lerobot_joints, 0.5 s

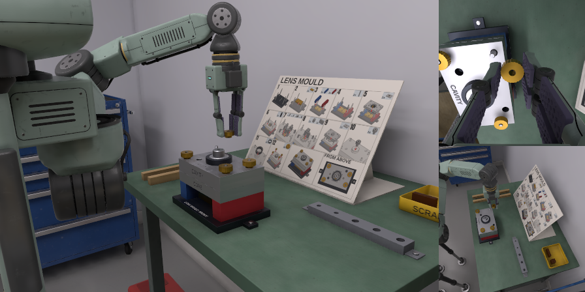R joints -78 114 61 113 55 105 -126, 583 80 1017, 0 1 -100, 98 -17 0, 26. Torso joints 570. Base. Camera 76 -605 1188, 56 79 -24, 81 -58 -4
{"j1.pos": -77.7, "j2.pos": 114.3, "j3.pos": 60.5, "j4.pos": 112.8, "j5.pos": 55.4, "j6.pos": 104.9, "j7.pos": -126.2, "grip.pos": 22, "t1.pos": 569.6, "forward.pos": 0.0, "left.pos": 0.0, "turn_left.pos": 0.0}

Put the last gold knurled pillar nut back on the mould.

{"j1.pos": -82.9, "j2.pos": 113.0, "j3.pos": 59.4, "j4.pos": 117.5, "j5.pos": 54.4, "j6.pos": 104.0, "j7.pos": -164.2, "grip.pos": 15, "t1.pos": 569.3, "forward.pos": 0.0, "left.pos": 0.2, "turn_left.pos": 0.0}
